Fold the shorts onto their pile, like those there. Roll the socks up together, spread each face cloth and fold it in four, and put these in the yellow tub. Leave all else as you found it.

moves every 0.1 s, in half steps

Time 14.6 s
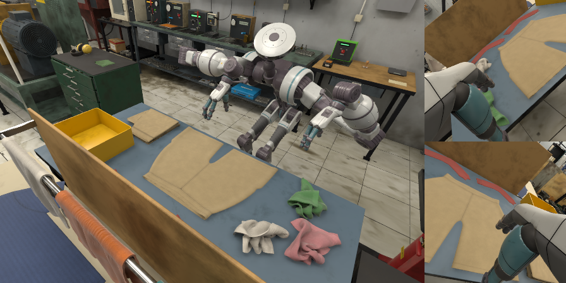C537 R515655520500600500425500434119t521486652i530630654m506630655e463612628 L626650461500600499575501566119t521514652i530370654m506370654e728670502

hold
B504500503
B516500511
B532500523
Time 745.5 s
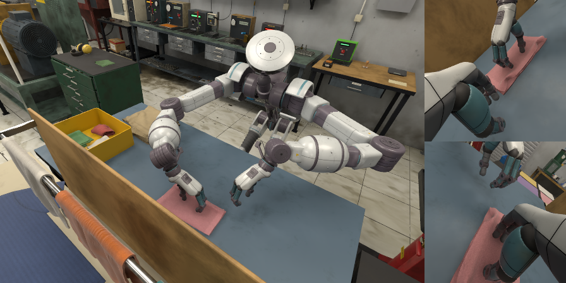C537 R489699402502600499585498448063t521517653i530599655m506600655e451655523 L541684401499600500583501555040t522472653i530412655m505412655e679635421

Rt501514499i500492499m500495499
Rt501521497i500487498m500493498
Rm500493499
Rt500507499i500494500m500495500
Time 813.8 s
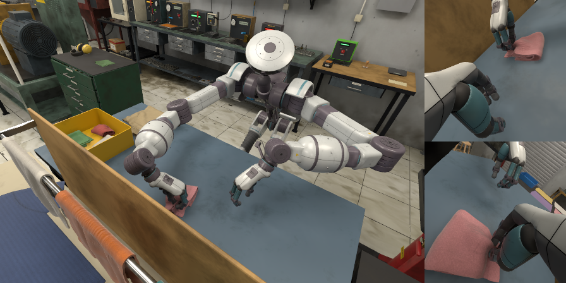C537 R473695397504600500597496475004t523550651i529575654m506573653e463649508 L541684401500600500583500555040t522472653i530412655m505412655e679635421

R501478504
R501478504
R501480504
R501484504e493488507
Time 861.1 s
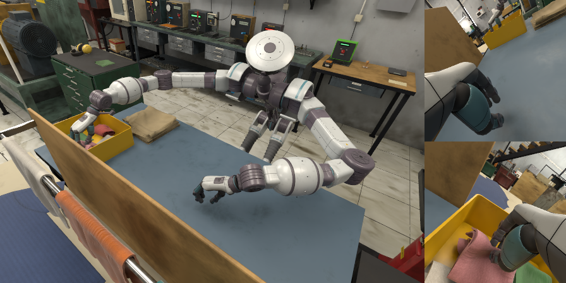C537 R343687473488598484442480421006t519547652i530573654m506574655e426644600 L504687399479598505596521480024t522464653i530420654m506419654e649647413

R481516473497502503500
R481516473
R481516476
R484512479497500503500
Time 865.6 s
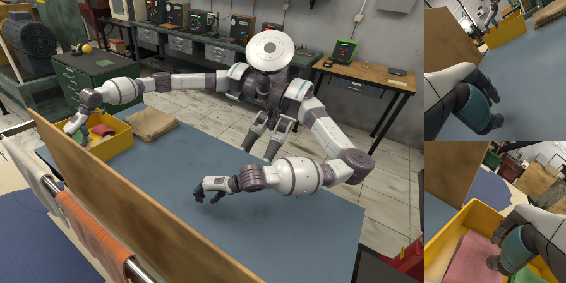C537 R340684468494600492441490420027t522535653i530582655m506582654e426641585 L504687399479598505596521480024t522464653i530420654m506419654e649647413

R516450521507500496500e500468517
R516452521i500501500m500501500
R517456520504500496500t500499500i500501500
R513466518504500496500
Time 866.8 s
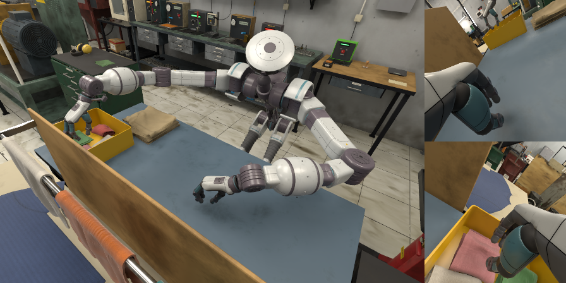C537 R345670475498600498441497420032t521532653i530584655m506584654e426635590 L504688399479598505596521480024t522464653i530420654m506419654e649647413

R509474531504500499500m500502500
R513470538506500497500t500498500i500502500m500502500
R515468545504500496500t500497500i500502500m500503500
R515468551504500496500t500498500m500502500
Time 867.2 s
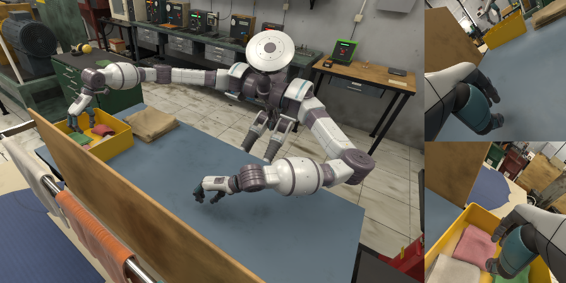C537 R348664483500600501441500420038t521529653i530587655m506587654e426633596 L504687399479598505596521480024t522464653i530420654m506419654e649647413

R513470552504500496500t500497500i500503500m500503500
R512472554506500494500i500502500m500501500e505484541
R510476555506500494500t500497500i500503500m500503500
R510478555504500496500m500502500
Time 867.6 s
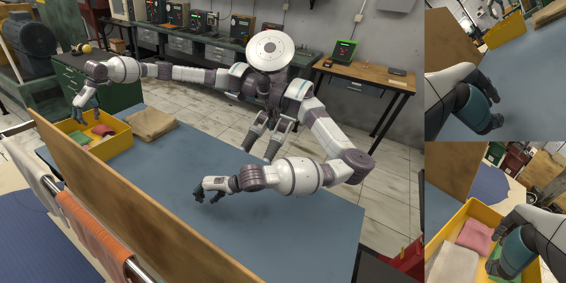C537 R350659495502600504440505420044t521526653i530590655m506590654e426630604 L504687399479598505596521480024t522464653i530420654m506419654e649647413

R510484558504502496500t500498500i500502500m500502500
R510486558504502496500t500498500
R508486561504506496500i500501500m500501500
R506486559504508496500t500498500i500501500m500502500
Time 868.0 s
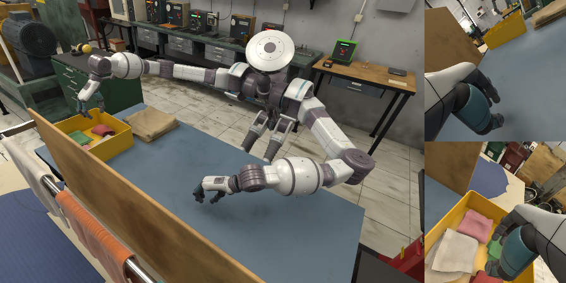C537 R352656507505600506438508422047t521524653i530592655m505592655e427630613 L504688399479598505596521480024t522464653i530420654m506419654e649647413

R505490555504508496500i500501500
R505494547504508496500
R503498534
R500498523503504500500
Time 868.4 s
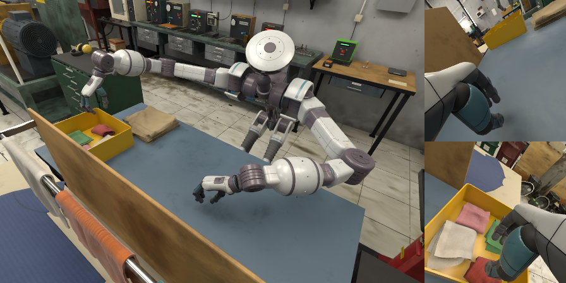C537 R353654515507599508435510425049t521523653i530592655m505593655e429630620 L504687399479598505596521480024t522464653i530420654m506419654e649647413

R499500513
hold
hold
hold
R507504490500496500500
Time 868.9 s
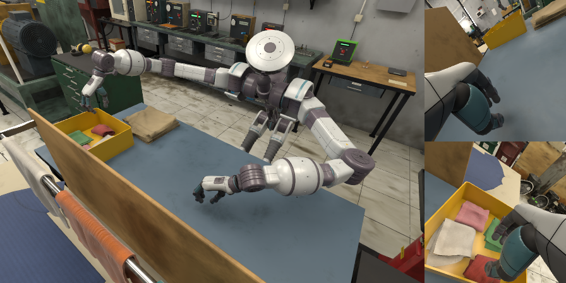C537 R353654516506599508434511425049t521523653i530592655m505593655e429630621 L504687399479598505596521480024t522464653i530420654m506419654e649647413

R514510480500490500500e500496497
R522518469501484499500
R527522464501480499500
R529528462500478500500
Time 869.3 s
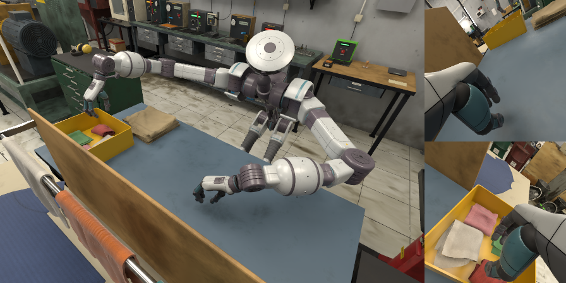C537 R358658510506599510444511418049t521523653i530593655m505593655e428630619 L504687399479598505596521480024t522464653i530420654m506419654e649647413

R529532464499478499500
R527534467499480499500
R525536472499482499500
R521538476499484501500
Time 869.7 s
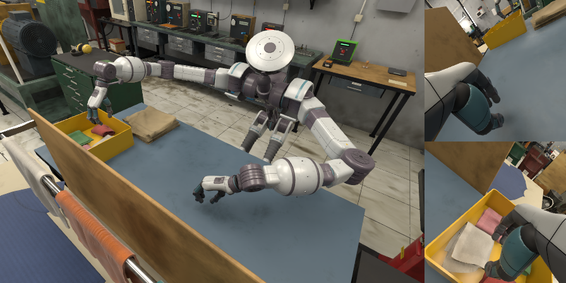C537 R363665504505599510455511411049t521523653i530593655m505593655e428633617 L504687399479598505596521480024t522464653i530420654m506419654e649647413

R518540481499486501500m500499500
R517542489497488500500
R514548494497490500500
R513552496497492500500e503510514
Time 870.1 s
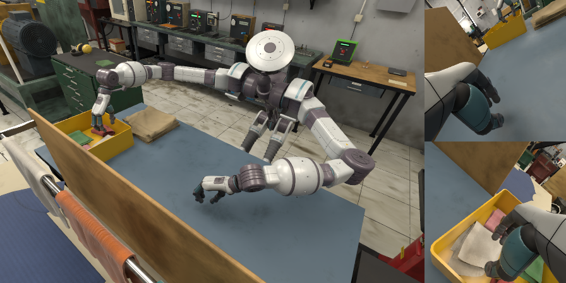C537 R366674501503600509463510408049t521523653i530593655m505592655e428636618 L504687399479598505596521480024t522464653i530420654m506419654e649647413

R511554497497492500500
R510552499497494500500
R507550501496496501500
R506544500
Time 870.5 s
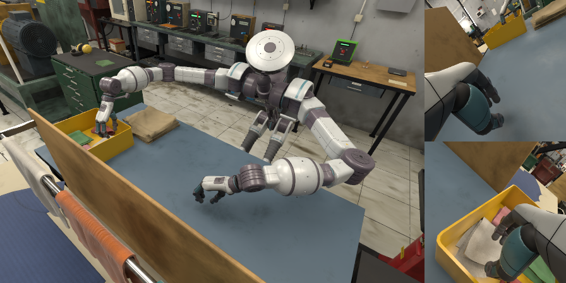C537 R368683501502600508466508406049t521523653i530593655m505592655e429638621 L504688399479598505596521480024t522464653i530420654m506419654e649647413

R504538501497498500500
R501532501
R500528503499500501500
R500522503
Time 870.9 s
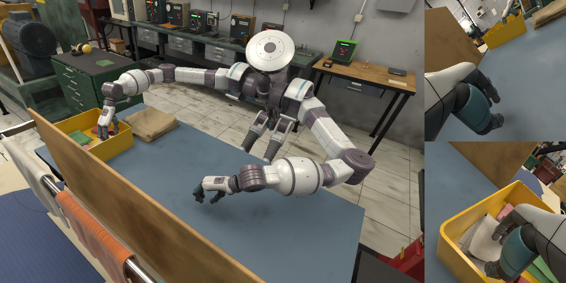C537 R368691501502600506467506406049t521523653i530593655m505592655e429641622 L504688399479598505596521480024t522464653i530420654m506419654e649647413

R500516503499500501500
R500510500
R500508500
hold
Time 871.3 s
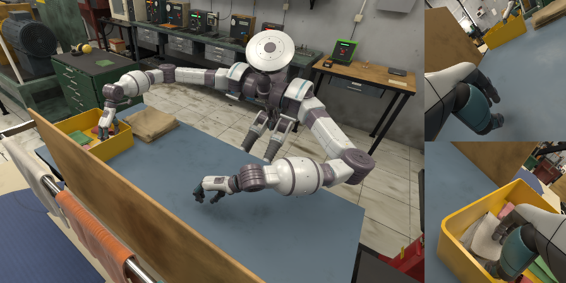C537 R368693502501600506467506406049t521523653i530593655m505592655e429641623 L504687399479598505596521480024t522464653i530420654m506419654e649647413

hold
hold
R500502500497500500500
R500504500
R500508500497500500500
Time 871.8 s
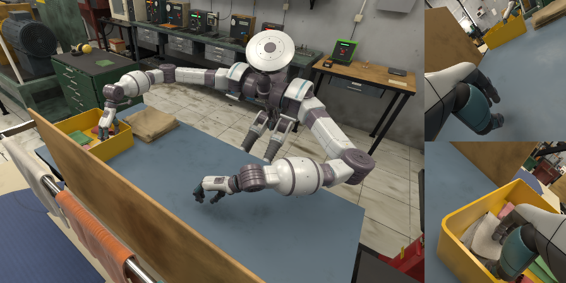C537 R368693502501600505467505406049t521523653i530593655m505592655e429642624 L504687399479598505596521480024t522464653i530420654m506419654e649647413

R500510500497500500500
R500514500496500501500
R500514500
R501514501496500501500t500501500
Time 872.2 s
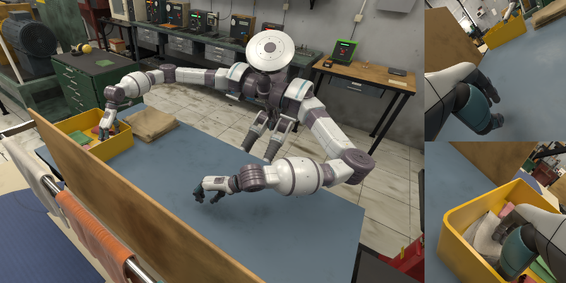C537 R368696501501600502467502406049t521523653i530592655m506592654e430642625 L504687399479598505596521480024t522464653i530420654m506419654e649647413

R500512500
R499510501
R500510500500500500500i500498500m500499500
R499508499t501502500i500499500
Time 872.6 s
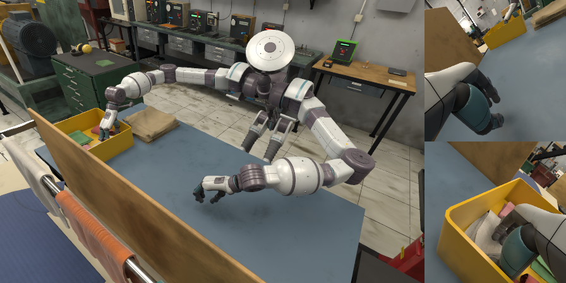C537 R368697501500600500467500406047t521524653i530592654m506591654e430643626 L504687399479598505596521480024t522464653i530420654m506419654e649647413

R497508497500500500500t501507500i500496500m500498500
Rt500502500i500498500
R497506497500500500500t500502500i500498500
R497506497t501510498i500492499m500497500
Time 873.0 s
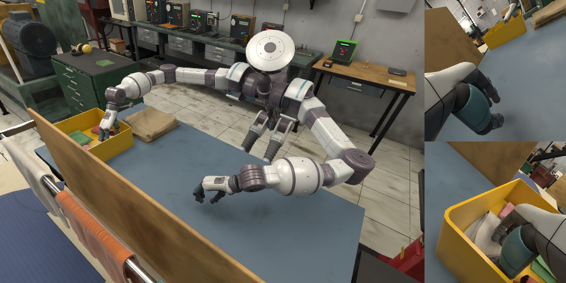C537 R368697501499600499467499406041t522527653i530589654m506588654e430643626 L504687399479598505596521480024t522464653i530420654m506419654e649647413

Rt502520496i500487497m500494499
R497506497t502525493i500483496m500492498
R499506496t501518495i500487497m500492499
R499504496t500509498
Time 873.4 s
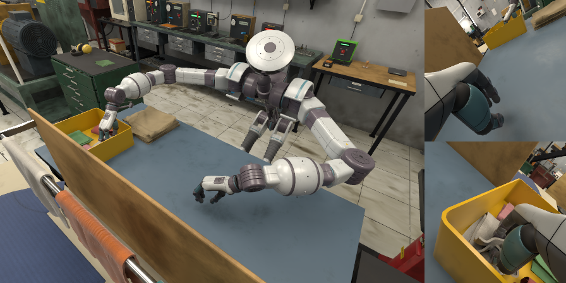C537 R368697500499600499467499406008t524550648i530575652m506581652e430643625 L504687399479598505596521480024t522464653i530420654m506419654e649647413

Rt499502500i499495499m500496500
R499504496t499500501i499496500
R499504496501500499500t499497502i500498501m500497501
Rt499495502i500500501m500498501
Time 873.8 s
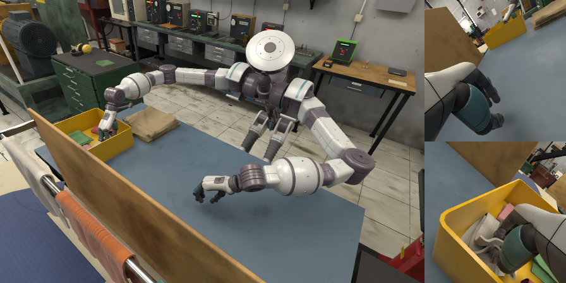C537 R368697499500600500467500406008t523548650i529573653m505578653e430643624 L504687399479598505596521480024t522464653i530420654m506419654e649647413

Rt499496502
Rt499497502i500502501
Rt499497501
Ri500502501
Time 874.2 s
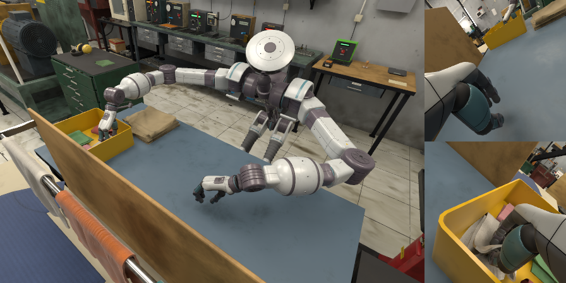C537 R368697499500600500467500406013t522542652i529573653m505577654e430643624 L504687399479598505596521480024t522464653i530420654m506419654e649647413

Rm500499501
Rt500499501i500502501
Rt500499501
Rt500503500i501500500m500499500
R500502500t501508498i500496499m500496499e499492499
Rt501515495i500492497m501494498
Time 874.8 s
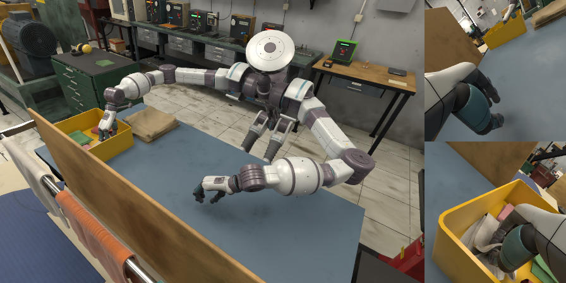C537 R367696499500600500467500406009t522544652i530572653m505575654e430643624 L504687399479598505596521480024t522464653i530420654m506419654e649647413

R500500500t502522492i499487495m501491497
hold
Rt502519493i500487496m500493497
Rt502520492i500486495m500493497
Rt502521492i500485495m500492497
hold
Rt502522491i500484494m501492497
R499500499m501491497
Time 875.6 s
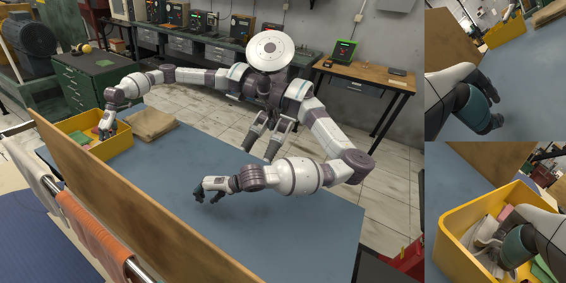C537 R368696499500600500467500406002t523549651i530570654m506572654e429642624 L504687399479598505596521480024t522464653i530420654m506419654e649647413

R497494497
R497488494i499484494
R497482494t501523491i498483494
R499478493m500492496
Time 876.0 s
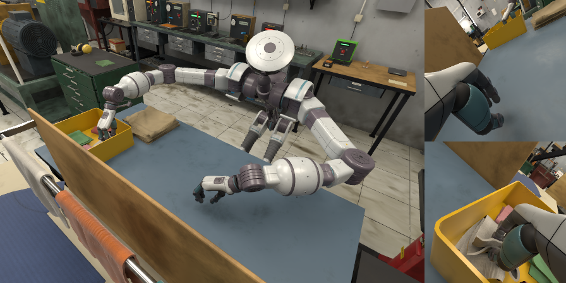C537 R367695498500600500467500406001t523549651i531570654m506570654e429642623 L504687399479598505596521480024t522464653i530420654m506419654e649647413

R499476493i499483493m500492496
R497476492t502525490m500491496
R497476492i500482493
R497476492
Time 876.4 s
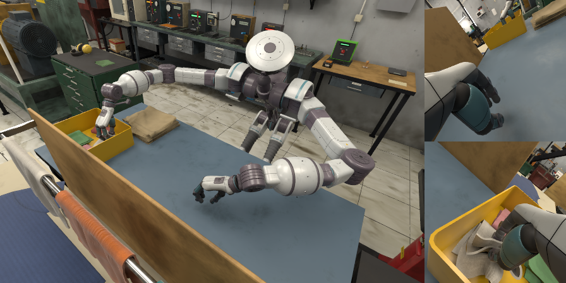C537 R367689497500600500467500406000t523549652i531570654m505569654e429641621 L504687399479598505596521480024t522464653i530420654m506419654e649647413

R497474492
R497474492
R497476492
R499480493
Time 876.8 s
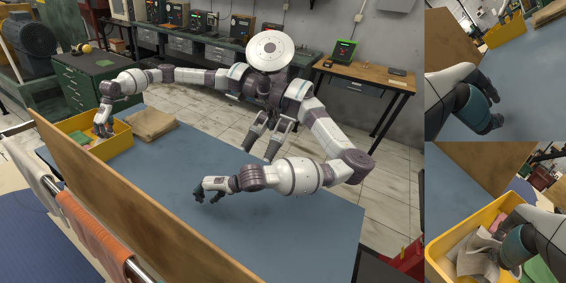C537 R366685495500600500467500406000t524548652i531570654m505569654e428640619 L504687399479598505596521480024t522464653i530420654m506419654e649647413

R499482493
R499486496
R497490497
hold
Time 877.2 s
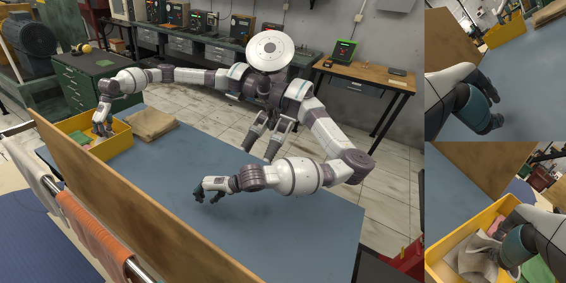C537 R366681494500600500467500406000t524549652i531570654m505569654e428639617 L504687399479598505596521480024t522464653i530420654m506419654e649647413

hold
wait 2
R501494499t501523491i498484493m501493497
R500488497t500516494i498488495m501495498
R500482497t499512497i499491497m501496499
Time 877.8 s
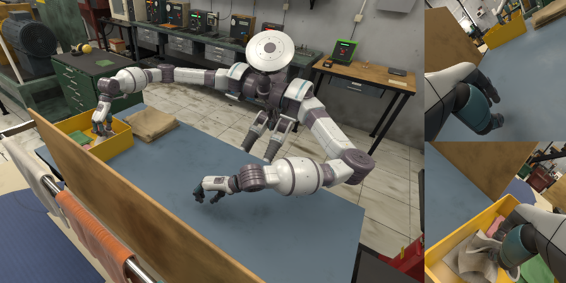C537 R366681494500600500467500406001t523548652i530570654m505569654e428639617 L504687399479598505596521480024t522464653i530420654m506419654e649647413

R497478497t500508498i500493498m501497499
R497474497t499507498i500494498m500498499e499486493
R499474496t499505498
R499472496i500494498
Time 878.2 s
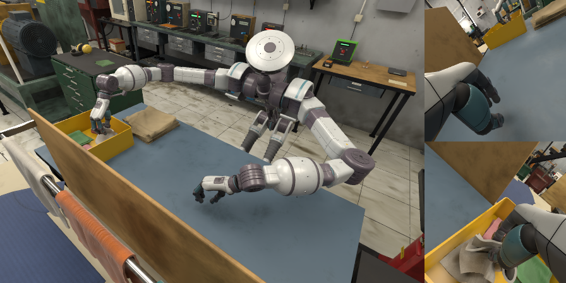C537 R365675493500600500467500406002t523547653i530571655m505570654e428637616 L504687399479598505596521480024t522464653i530420654m506419654e649647413

R499472496t499504499i500495499
R497472497t499503499i500496499m501498500
R497472497
R497472497
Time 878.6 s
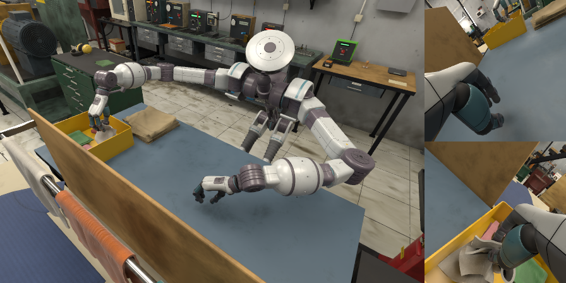C537 R365670492500600500467500406003t523546653i530570655m506569655e427636614 L504688399479598505596521480024t522464653i530420654m506419654e649647413

R499472496t499503499m500499499
R499476496
R499478496i500497499
R497484497
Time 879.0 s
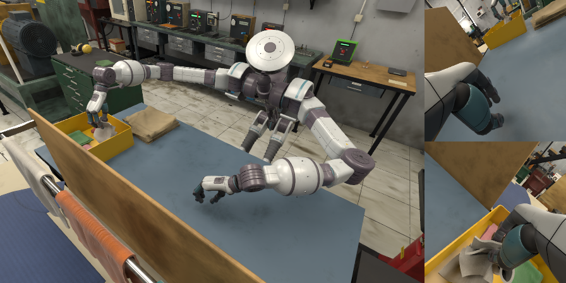C537 R364665492500600500467500406003t523546653i530570655m506569654e427634612 L504687399479598505596521480024t522464653i530420654m506419654e649647413

R499490499
hold
R500498500
hold
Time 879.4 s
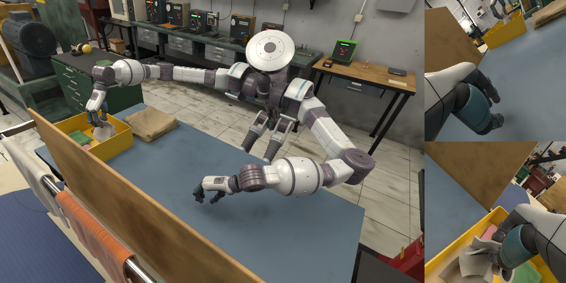C537 R364664491500600500467500406003t523546653i530570655m506569654e427634612 L504687399479598505596521480024t522464653i530420654m506419654e649647413

hold
hold
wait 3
R500480500
R500458500
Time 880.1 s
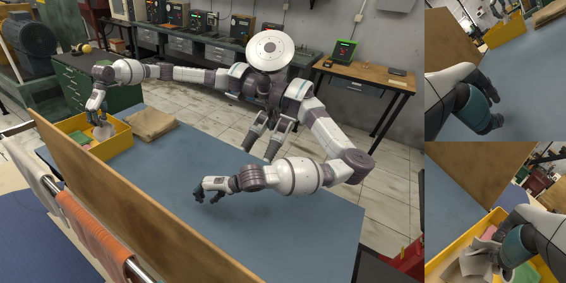C537 R364661491500600500467500406003t523546653i530570655m506569654e427634611 L504688399479598505596521480024t522464653i530420654m506419654e649647413

R501434499e500474489
R504422499e500466486
R504412499
R504410496
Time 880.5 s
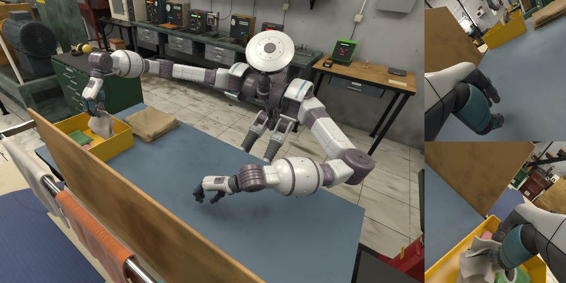C537 R364645491500600500467500406003t523546653i530570655m506569654e427628609 L504687399479598505596521480024t522464653i530420654m506419654e649647413

R506414494
R507420496
R508426494
R510434493e503466477
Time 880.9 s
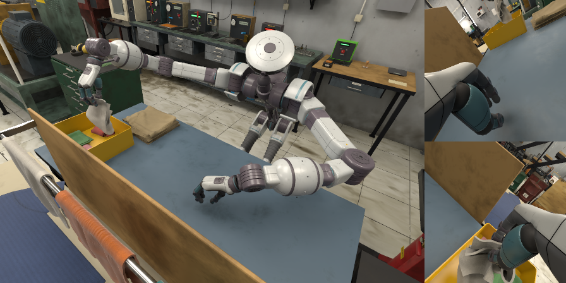C537 R366630490500600500466500406003t523546653i530570655m506569654e427623603 L504687399479598505596521480024t522464653i530420654m506419654e649647413

R524440487
R538442481
R556448474500502500500
R572448467500504500500
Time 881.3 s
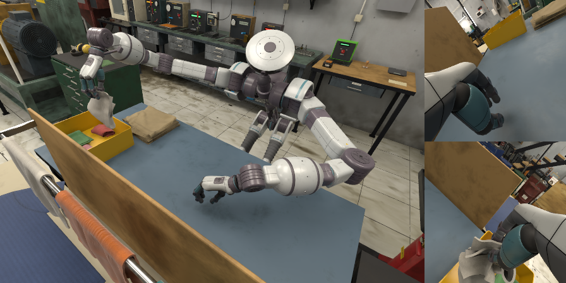C537 R374618486500600500466500406003t523546653i530570655m506569654e427617600 L504688399479598505596521480024t522464653i530420654m506419654e649647413

R583460461501504499500e504478490
R586472461
R586486461
R589494461500500500500
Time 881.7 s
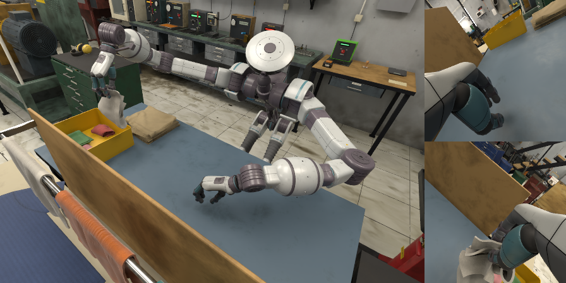C537 R392613478500600501464500407003t523546653i530570655m506569654e428614598 L504687399479598505596521480024t522464653i530420654m506419654e649647413

R594504458e500498489
R599504454e501492484
R604506451e501492479
R607506451e501494473
